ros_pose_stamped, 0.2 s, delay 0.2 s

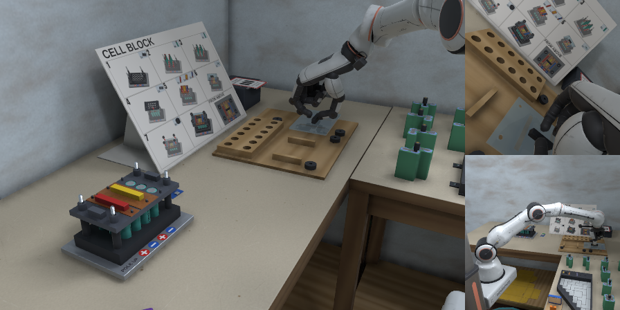R 615 -557 36, 2 -12 -99, 99 15 0, 3, tips 24 49 155, 26 85 157, 9 62 105, -14 57 94, -30 56 84. Base. Camera 173 497 469, 51 -74 -44, -83 -56 0
pose: {position: {x: 0.6152, y: -0.5569, z: 0.0358}, orientation: {x: 0.652, y: 0.756, z: -0.040, w: 0.047}}
gripper: {position: 0.0029}
thumb: {thumb_x: 0.0243, thumb_y: 0.0490, thumb_z: 0.1546}
index: {index_x: 0.0256, index_y: 0.0850, index_z: 0.1567}
middle: {middle_x: 0.0087, middle_y: 0.0615, middle_z: 0.1052}
ring: {ring_x: -0.0141, ring_y: 0.0571, ring_z: 0.0938}
little: {little_x: -0.0303, little_y: 0.0556, little_z: 0.0843}
base: {forward: 0.0000, left: 0.0000, turn_left: 0.000}

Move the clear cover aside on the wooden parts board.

pose: {position: {x: 0.6153, y: -0.5570, z: 0.0350}, orientation: {x: 0.652, y: 0.756, z: -0.040, w: 0.047}}
gripper: {position: 0.0000}
thumb: {thumb_x: 0.0243, thumb_y: 0.0518, thumb_z: 0.1547}
index: {index_x: 0.0257, index_y: 0.0786, index_z: 0.1568}
middle: {middle_x: 0.0084, middle_y: 0.0620, middle_z: 0.1051}
ring: {ring_x: -0.0141, ring_y: 0.0575, ring_z: 0.0931}
little: {little_x: -0.0300, little_y: 0.0556, little_z: 0.0840}
